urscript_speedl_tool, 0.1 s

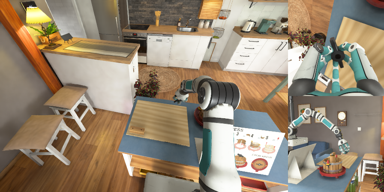R 306 717 718, 6 91 40, -73 32 -61, 31, tips 0 -21 146, 25 -8 147, 15 22 147, -14 17 146, -18 -5 145. Base. Camera 878, 0 69 73, 100 0 0

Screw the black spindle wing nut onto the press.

speedl(in_tool([0.006, -0.001, -0.005, 0.00, 0.00, 0.00]), a=5)
rq_move(230)
set_thumb([0.000, 0.000, 0.000])
set_index([0.000, 0.000, 0.000])
set_middle([0.000, 0.000, 0.000])
set_ring([0.000, 0.000, 0.000])
set_little([0.000, 0.000, 0.000])
set_base([-0.004, -0.147, 0.00])
